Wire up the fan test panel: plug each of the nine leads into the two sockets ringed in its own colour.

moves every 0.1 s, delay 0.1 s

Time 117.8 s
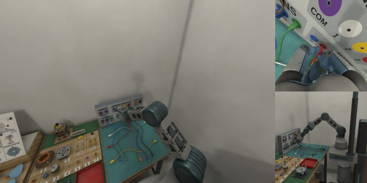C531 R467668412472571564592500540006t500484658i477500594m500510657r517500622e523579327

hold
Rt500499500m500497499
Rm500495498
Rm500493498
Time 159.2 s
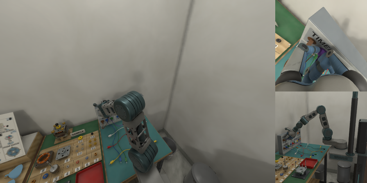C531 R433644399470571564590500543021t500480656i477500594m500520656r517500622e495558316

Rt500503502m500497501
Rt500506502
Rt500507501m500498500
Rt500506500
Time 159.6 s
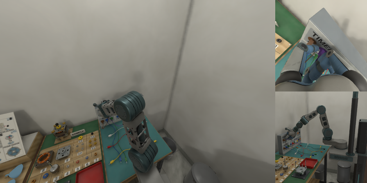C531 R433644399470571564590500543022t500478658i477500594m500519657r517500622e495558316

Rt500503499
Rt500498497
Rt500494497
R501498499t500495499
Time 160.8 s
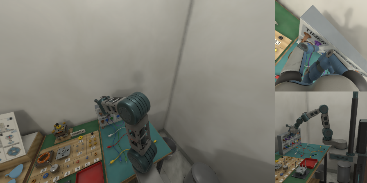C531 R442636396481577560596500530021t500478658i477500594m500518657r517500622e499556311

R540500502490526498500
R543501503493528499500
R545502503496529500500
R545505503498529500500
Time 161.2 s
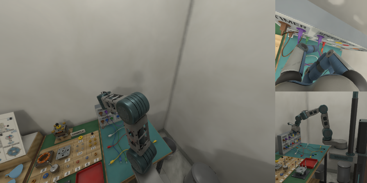C531 R458636397503586552600500494021t500478658i477500594m500518657r517500622e498556312

R545511502499529500500
R545518503499529499500
R544526503499528499500
R544532503499528500500
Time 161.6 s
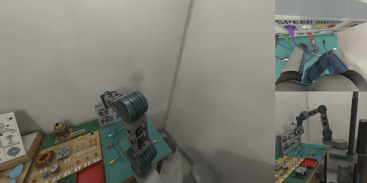C531 R478640398522587544589500454021t500478658i477500594m500518657r517500622e497557315

R543536502499527500500e498508526
R541535503499525501500
R536532503500522501500
R527525502500517501500
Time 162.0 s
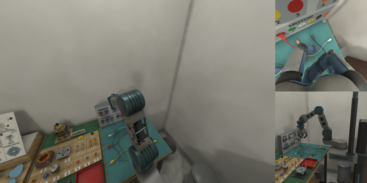C531 R496654398537588531565500424021t500478658i477500594m500518657r517500622e495560325

R518517501499512501500
R511509501500507501500
R505504500500503500500
hold
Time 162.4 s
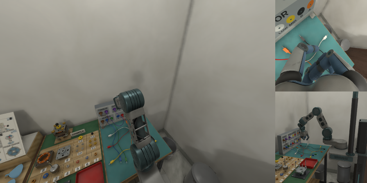C531 R505662399541588523548500413021t500478658i477500594m500518657r517500622e496562331

hold
hold
R506501503501500497500
R513503507503501494500
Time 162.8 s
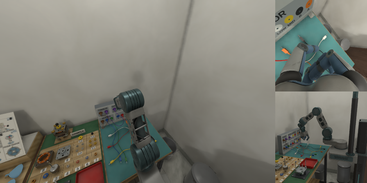C531 R505662399541588522548500412021t500478658i477500594m500518657r517500622e496562332

R523507513506503489500
R530510516508504486500
R530516516508503486500
R525521514507503487500
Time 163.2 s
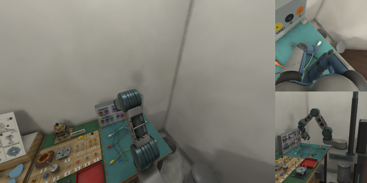C531 R514665403554580526545500411021t500478658i477500594m500518657r517500622e492567338

R517528509504502491500
R508534504
R503534501501500499500
R501530499
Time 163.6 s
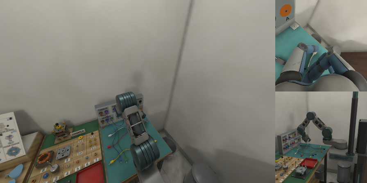C531 R522676407564571529542499409021t500478658i477500594m500518657r517500622e487576347

R499521499
R499512500
R500505500
hold
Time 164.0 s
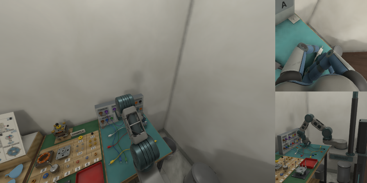C531 R522685407564571530542500409021t500478658i477500594m500518657r517500622e484582352

R500500500
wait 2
Rt500507500m500492500
hold
Rt500505500m500491499
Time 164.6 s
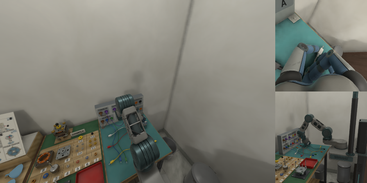C531 R522686407564571530542500409018t500479658i477500594m500517657r517500622e484582352

hold
Rt500502499m500492497
Rt500503498m500489495
Rt500505498m500487494
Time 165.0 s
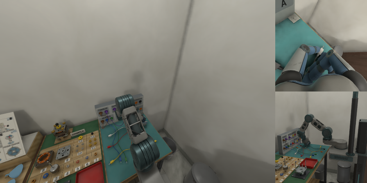C531 R522686407564571530542500409009t500483658i477500594m500510658r517500622e484582352

Rt500507497m500486493
Rt500509496m500486492
Rt500511495m500486491
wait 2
R500496500
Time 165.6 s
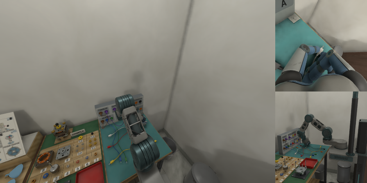C531 R522686407564571530542500409007t500482658i477500594m500508657r517500622e484582352

R500491500
R500483500
R500477500
R500470500
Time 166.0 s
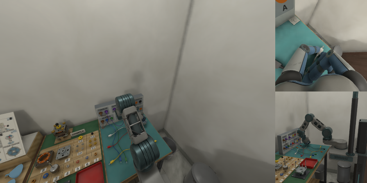C531 R522682407564571530542500409007t500482658i477500594m500508657r517500622e485580350

R500466499
R499467500499497501500
R497471500498494503500
R495478500497490506500
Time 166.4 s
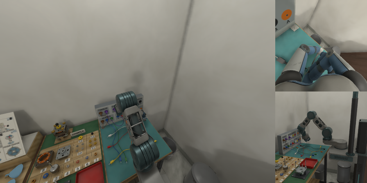C531 R521669407563571531544500410007t500482658i477500594m500508657r517500622e489572344

R492485500495485508500
R489492501493479509500
R487496501492475510500
R485498501492473508500
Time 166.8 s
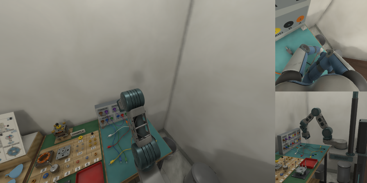C531 R518662408548579537562500421007t500482658i477500594m500508657r517500622e498563335

R484499501494471506500
R482500502496470503500
R483500501498470502500e524494490
R482500501499470501500
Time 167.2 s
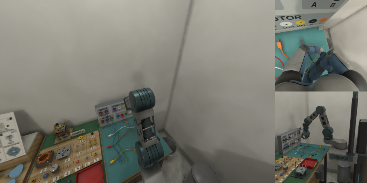C531 R511662408525586545588500452007t500482658i477500594m500508657r517500622e508559328

R483500501500470501500
R483500502502470500500
R484500501504470500500
R484500501508471501500
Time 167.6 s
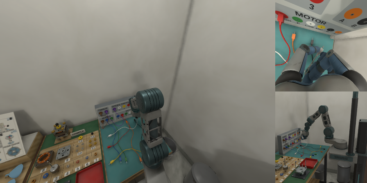C531 R502662409504586551600500494007t500482658i477500594m500508657r517500622e516557325

R485500501511473503500
R486502502511475504500
R488504505511479505500
R489508509509484505500
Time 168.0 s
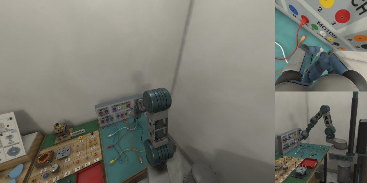C531 R495662410480578559595500532007t500482658i477500594m500508657r517500622e524557326

R489511512506489504500
R490513515503494502500
R492513515
R494510511
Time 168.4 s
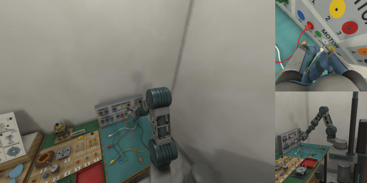C531 R490666415466571562588500548007t500482658i477500594m500508657r517500622e526561335

R496506507
hold
R500501501
hold
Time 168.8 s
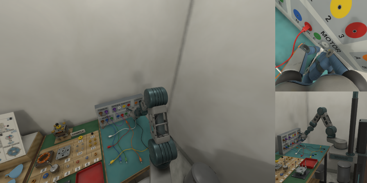C531 R488669418466571562587500548007t500482658i477500594m500508657r517500622e525563339

hold
hold
hold
hold
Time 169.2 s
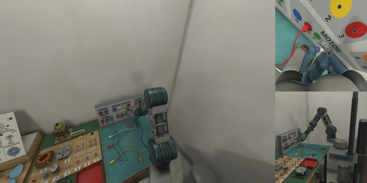C531 R488669418466571562588500548007t500482658i477500594m500508657r517500622e524563339

R499500503
R498500506500501500500
R497500507
R497500506500501500500
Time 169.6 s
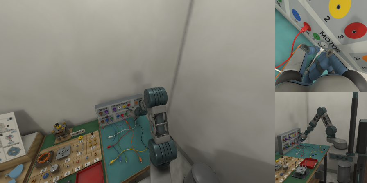C531 R488669419466571562588500548007t500482658i477500594m500508657r517500622e524564340

hold
hold
hold
hold
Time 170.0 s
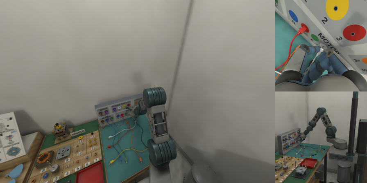C531 R487669421467571562588500547006t500482658i477500594m500508657r517500622e523564341

R498501505
R496502508
R496502508t500502499m500500499
Rt500504498m500499499
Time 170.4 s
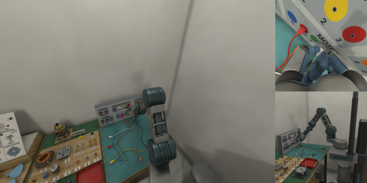C531 R487669422467571562588500547006t500482658i477500594m500508656r517500622e523565342

Rt500505498
Rt500507497m500496498
Rt500508497m500493498
Rt500509497m500491497
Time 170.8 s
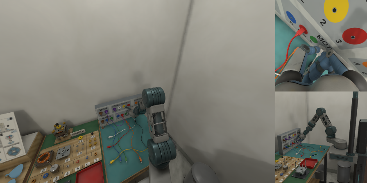C531 R486669423466571562588500547008t500484658i477500594m500510657r517500622e522565342

Rt500495498m500508500
Rt500488497m500508500
Rt500489497m500508500
Rt500492500m500505500
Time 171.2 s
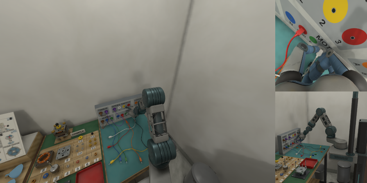C531 R486669423467571562588500547020t500477655i477500594m500516657r517500622e522565342

Rt500501503m500501500
Rt500504503
hold
Rt500503500
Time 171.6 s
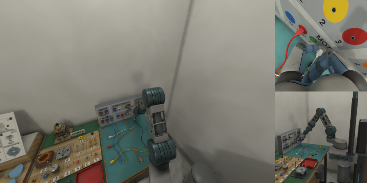C531 R486669423467571562588500547024t500476658i477500594m500518658r517500622e522565342

hold
hold
R500501497500501500500
R501502494
R502502491500502500500
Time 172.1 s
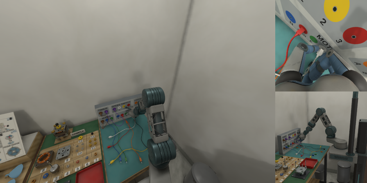C531 R486670422467571562589500546022t500478658i477500594m500518658r517500622e522565342

R503503488501503500500
R502503489
R501502492500502500500
hold
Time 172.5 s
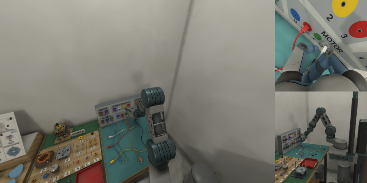C531 R488671418469570564590500544022t500478658i477500594m500518658r517500622e521564341

hold
hold
Rt500515499m500490498
hold
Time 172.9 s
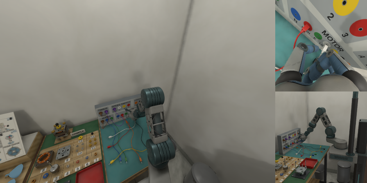C531 R488671418470571564590500543021t500478658i477500594m500518658r517500622e521564340

Rm500489498
Rm500493498
Rt500504499m500489496
R500500500t500506498m500486493
